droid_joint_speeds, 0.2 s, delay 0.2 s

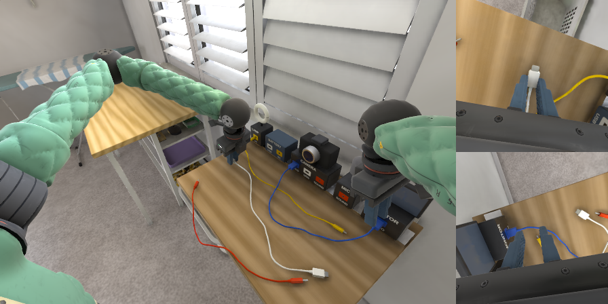R joints 112 17 -112 92 -76 84 -32, 794 36 134, 4 -20 -98, -98 -21 0, 25. L joints 114 72 -121 124 87 -90 164, 594 434 43, -8 19 -98, 92 38 0, 15. Torso joints 538. Camera 459 -151 575, 16 76 -64, 95 -30 -12

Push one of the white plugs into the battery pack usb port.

[0.00, 0.00, 0.00, 0.00, 0.00, 0.00, 0.00, 0.77, -0.01, -0.02, 0.03, -0.02, -0.09, 0.06, -0.69, 1.00, 0.004]
